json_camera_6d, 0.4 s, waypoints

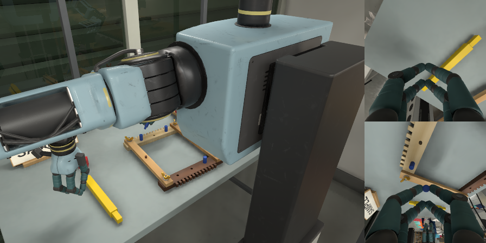R -140 -4 1020, -21 97 14, 88 25 -39, 9, tips 18 -11 131, 19 15 131, -19 7 130, -19 -5 131. L -296 184 740, 0 86 51, 17 -50 85, 0, tips 19 6 131, 19 -7 131, -19 -7 130, -19 6 130. Base. Camera 641, 1 -86 -50
{"right": {"position": [-0.140, -0.004, 1.020], "rotation": [0.417, -0.038, 0.908, 0.884, 0.251, -0.395], "gripper": 0.009, "thumb": [0.018, -0.011, 0.131], "index": [0.019, 0.015, 0.131], "middle": [-0.019, 0.007, 0.130], "ring": [-0.019, -0.005, 0.131]}, "left": {"position": [-0.296, 0.184, 0.740], "rotation": [-0.985, -0.092, 0.146, 0.173, -0.501, 0.848], "gripper": 0.000, "thumb": [0.019, 0.006, 0.131], "index": [0.019, -0.007, 0.131], "middle": [-0.019, -0.007, 0.130], "ring": [-0.019, 0.006, 0.130]}, "base": [0.000, 0.000, 0.000]}

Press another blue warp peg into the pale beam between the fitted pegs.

{"right": {"position": [-0.129, -0.016, 1.040], "rotation": [0.186, -0.507, 0.842, 0.983, 0.102, -0.155], "gripper": 0.000, "thumb": [0.018, -0.006, 0.129], "index": [0.019, 0.006, 0.128], "middle": [-0.019, 0.001, 0.127], "ring": [-0.019, 0.002, 0.128]}, "left": {"position": [-0.296, 0.184, 0.740], "rotation": [-0.985, -0.092, 0.146, 0.173, -0.501, 0.848], "gripper": 0.000, "thumb": [0.019, 0.004, 0.129], "index": [0.019, -0.003, 0.129], "middle": [-0.019, -0.003, 0.129], "ring": [-0.019, 0.003, 0.129]}, "base": [0.000, 0.000, 0.000]}
